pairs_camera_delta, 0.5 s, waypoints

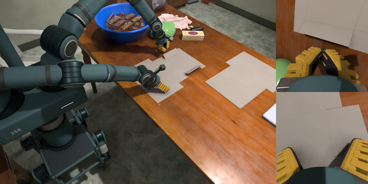R 121 -49 1081, 52 18 83, 62 59 -52, 87. L 174 -288 1249, 39 51 76, -70 70 -12, 0. Camera 793, 0 -65 -76

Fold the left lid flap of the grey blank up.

R: position x=-1 y=+5 z=+5 rotation rx=-0.2 ry=-0.2 rz=+0.1 grip=-1 | L: position x=+19 y=+16 z=-18 rotation rx=+0.1 ry=-0.3 rz=+0.2
